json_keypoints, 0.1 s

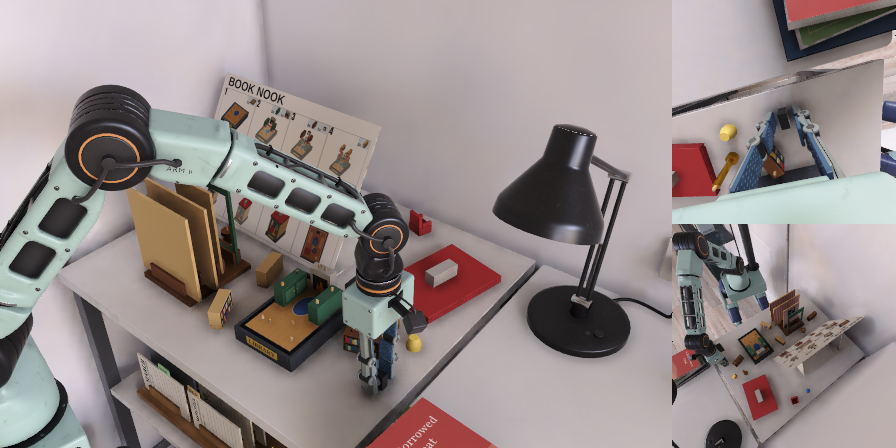R 506 -247 26, 0 0 -100, -98 -22 0, 31. Base. Camera 25 -810 817, 48 67 -57, 80 -60 -3
{"arm": {"points": [505.2, -246.6, 145.8, 530.6, -241.5, 25.9, 480.8, -252.6, 25.7]}, "base": [0.0, 0.0, 0.000]}

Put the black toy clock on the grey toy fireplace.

{"arm": {"points": [505.1, -246.6, 145.9, 515.5, -244.9, 25.9, 496.0, -249.2, 25.8]}}
